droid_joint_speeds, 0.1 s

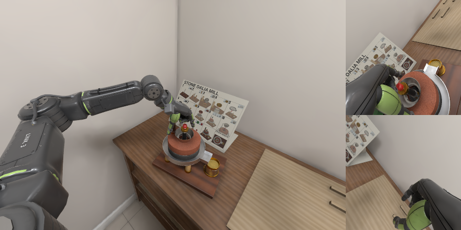R joints 94 61 -70 105 75 -83 38, 518 -282 324, 0 0 -100, 100 9 0, 24, tips 15 20 124, 15 74 125, 6 43 74, -10 40 66, -21 39 59. L joints 89 60 -82 105 87 -60 7, 510 216 231, 0 0 -100, -78 63 0, 67, tips 15 9 124, 15 -103 125, 6 -44 74, -10 -40 66, -22 -39 60. Torso joints 452. Base. Head 28 36. Camera 101 41 618, 72 38 -58, 47 -89 0

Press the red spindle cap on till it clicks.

[0.01, -0.01, 0.01, -0.01, 0.01, -0.01, 0.00, 0.75, 0.000, 0.000, 0.000, 0.000, 0.000, 0.000, 0.000, 0.000, 0.000, 0.000, 0.000, 0.000, 0.000, 0.000, 0.000, 0.40, -0.04, -0.15, -0.08, 0.25, -0.14, -0.02, 0.30, 0.000, 0.000, 0.000, 0.000, 0.000, 0.000, 0.000, 0.000, 0.000, 0.000, 0.000, 0.000, 0.000, 0.000, 0.000, -0.006, 0.000, 0.000, 0.00, 0.00, 0.00]
